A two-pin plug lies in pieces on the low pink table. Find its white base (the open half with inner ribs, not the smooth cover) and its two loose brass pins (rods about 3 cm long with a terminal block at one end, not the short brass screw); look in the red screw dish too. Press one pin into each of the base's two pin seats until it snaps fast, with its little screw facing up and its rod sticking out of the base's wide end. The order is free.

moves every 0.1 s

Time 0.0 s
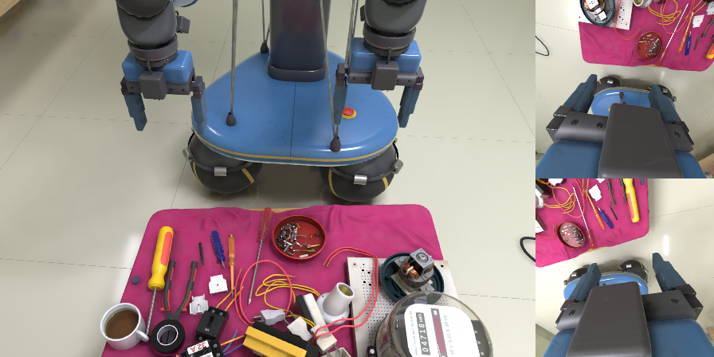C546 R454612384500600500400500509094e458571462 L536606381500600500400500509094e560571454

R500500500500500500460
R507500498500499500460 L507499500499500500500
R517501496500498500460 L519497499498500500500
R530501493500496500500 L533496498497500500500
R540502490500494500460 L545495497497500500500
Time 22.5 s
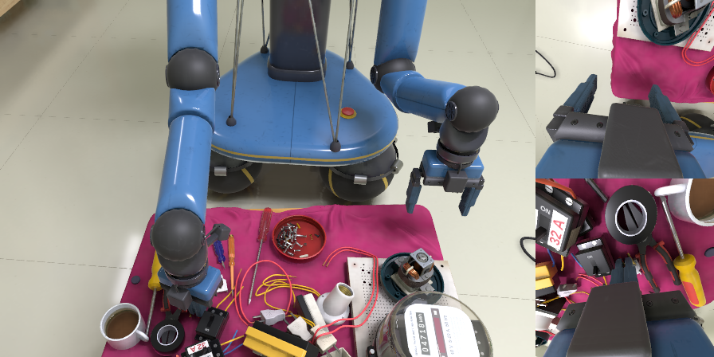C546 R462680335500600500408500539004e460605413 L579661378501600491400502509094e567632457

R500503500
hold
R500502500
R500499500
R500496500
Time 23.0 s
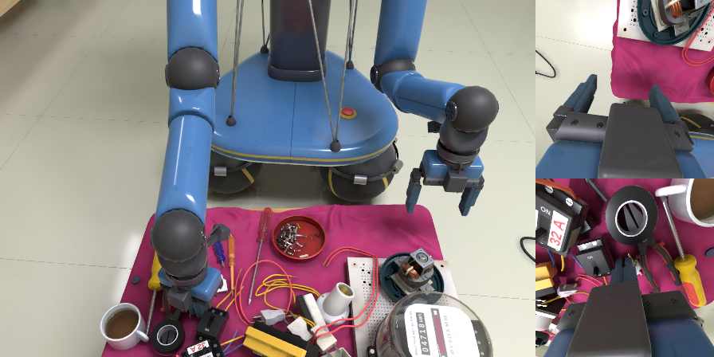C546 R462680335500600500408500539004e460604413 L579661378501600491400502509094e567632457

R500495500
hold
hold
hold
hold
R500502500
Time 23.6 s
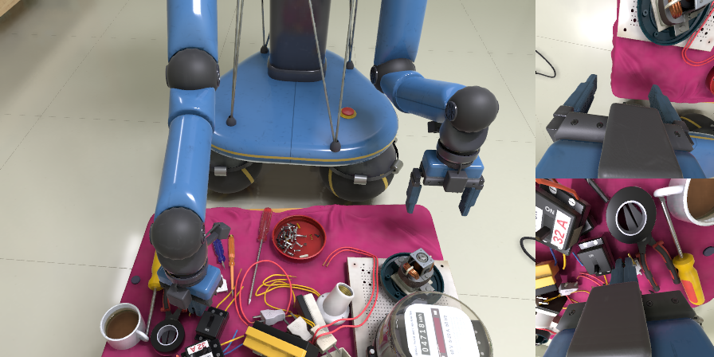C546 R462679335500600500408500539004e460605413 L579661378501600491400502509094e567632457

R500504500500500500510
R500503500500500500505
hold
hold
hold
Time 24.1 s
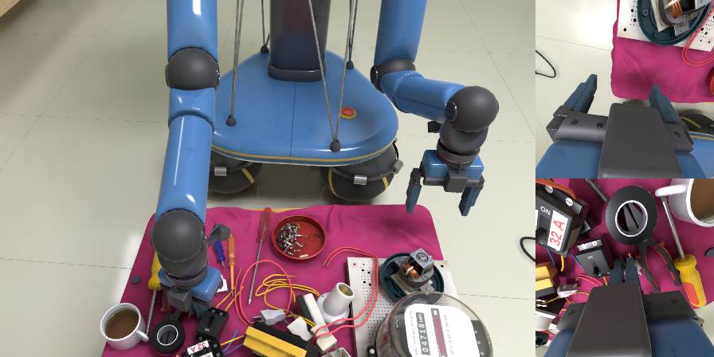C546 R462680335500600500408500539008e460604413 L579661378501600491400502509094e567632457

hold
R500499500
R500496500
R500491500
R500483502
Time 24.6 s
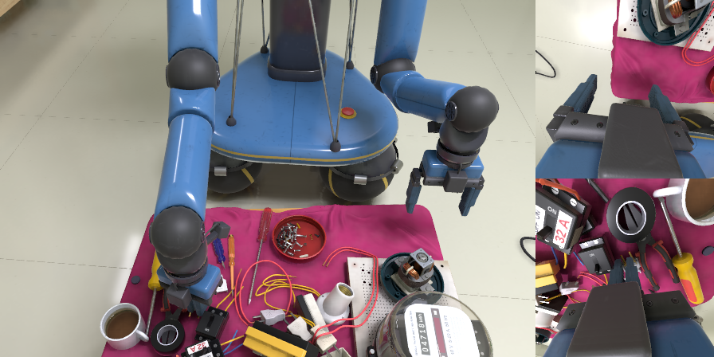C546 R462677335500600500408500539008e460605414 L579661378501600491400502509094e567632457

R500475505500500500532
R500466512
R499460520
R499465526
R499474526
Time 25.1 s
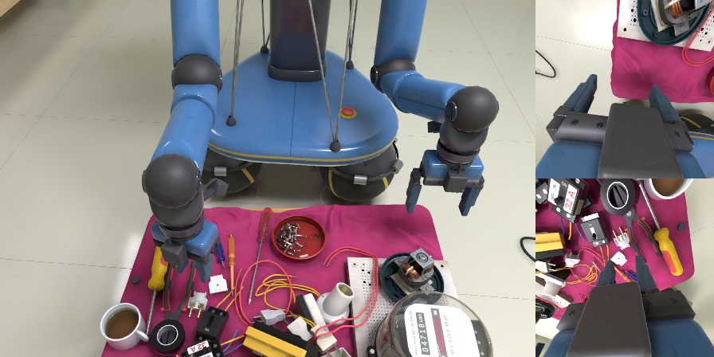C546 R462659345500600499408500539041e460613423 L579661378501600491400502509094e567632457

R499483521
R500490515
R500496508
R500499503
hold
